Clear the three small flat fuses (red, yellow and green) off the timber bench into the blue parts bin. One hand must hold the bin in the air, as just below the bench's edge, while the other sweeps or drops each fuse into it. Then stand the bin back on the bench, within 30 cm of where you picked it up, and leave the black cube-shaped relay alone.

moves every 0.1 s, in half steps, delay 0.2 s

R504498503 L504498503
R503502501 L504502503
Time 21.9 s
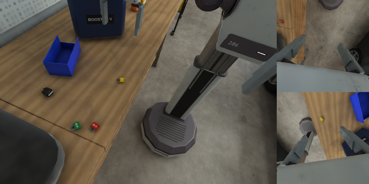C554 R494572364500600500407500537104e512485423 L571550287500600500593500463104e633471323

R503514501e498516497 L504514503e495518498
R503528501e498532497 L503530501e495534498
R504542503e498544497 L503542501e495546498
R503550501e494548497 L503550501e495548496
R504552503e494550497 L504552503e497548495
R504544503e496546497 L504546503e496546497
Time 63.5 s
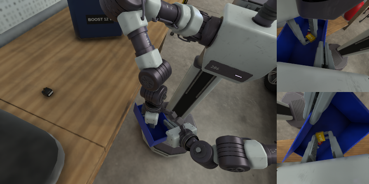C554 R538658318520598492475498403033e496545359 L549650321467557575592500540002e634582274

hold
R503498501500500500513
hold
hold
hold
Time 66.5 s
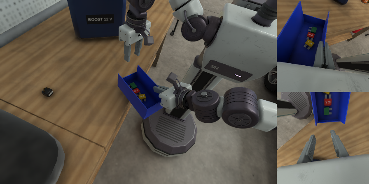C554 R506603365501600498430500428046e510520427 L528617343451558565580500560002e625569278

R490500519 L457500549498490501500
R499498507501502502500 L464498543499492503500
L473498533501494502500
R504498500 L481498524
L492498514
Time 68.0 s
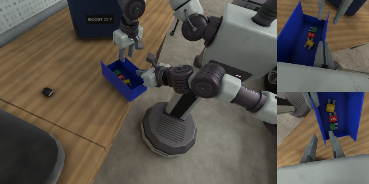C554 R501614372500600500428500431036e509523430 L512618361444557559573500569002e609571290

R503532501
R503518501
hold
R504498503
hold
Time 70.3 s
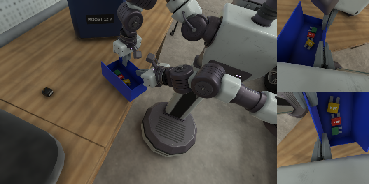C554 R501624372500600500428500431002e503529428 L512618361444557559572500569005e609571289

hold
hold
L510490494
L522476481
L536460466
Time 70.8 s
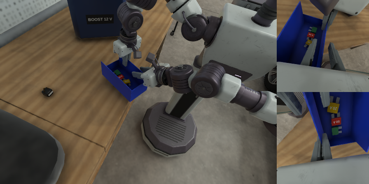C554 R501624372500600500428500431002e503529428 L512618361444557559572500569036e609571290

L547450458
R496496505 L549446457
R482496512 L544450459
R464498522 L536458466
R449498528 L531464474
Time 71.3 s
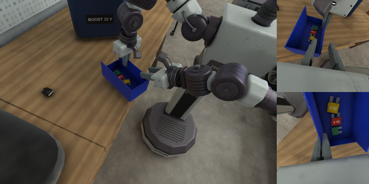C554 R501624372500600500428500431002e503529429 L521608352443557559572500569036e619565283

R435498536 L521474484
R425496542 L511486491
R420496545
R420498542 L503500501
R432508538
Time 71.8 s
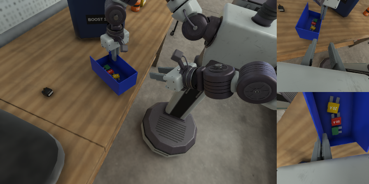C554 R487624380501600500428501431002e505532434 L527600346444557559572500569036e626560279

R446520530
R464530522
R480536513
R494532506
R501526502
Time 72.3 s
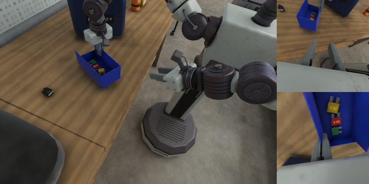C554 R470628388501600500428501431002e503535435 L527601346444557559572500569036e626560279

R503516501
hold
hold
hold
R503498501500500500540
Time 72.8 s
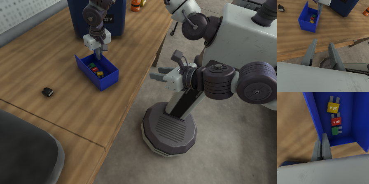C554 R469634389500600500428500431002e501538435 L527600346444557559573500569036e626560279

hold
hold
hold
hold
hold
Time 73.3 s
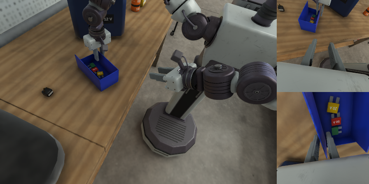C554 R469634389500600500428500431026e501538435 L527601346444557559572500569036e626560279

hold
hold
R503496501
R503484501
R504466503
R504448503
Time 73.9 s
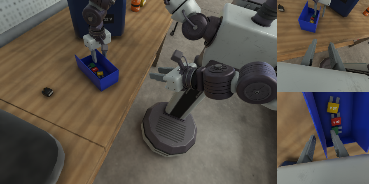C554 R469634389500600500428500431046e501538435 L527601346444557559573500569036e626560279

R504436503
R503430501
R503426501e524456486
R503432501e528448480
R503440501e528448477
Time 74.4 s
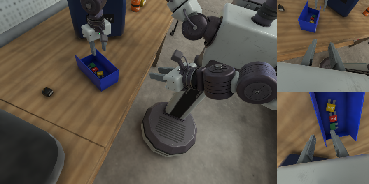C554 R469622389500600500428500431046e506531435 L527600346444557559573500569036e626560279

R503450501e522460478
R503460501
R503476501
hold
hold
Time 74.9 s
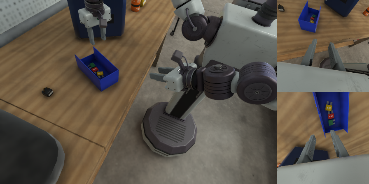C554 R469607389500600500428500431046e513520431 L527601346444557559573500569036e626560279

hold
hold
hold
hold
hold
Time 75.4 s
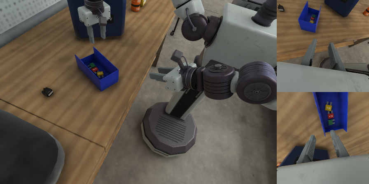C554 R469606389500600500428500431046e513519431 L527601346444557559573500569036e626560279

hold
hold
hold
hold
hold
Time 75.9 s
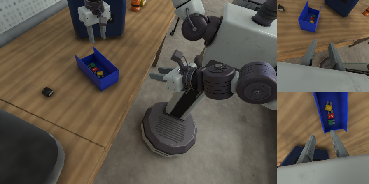C554 R469606389500600500428500431046e513519431 L527601346444557559572500569036e626560279

done
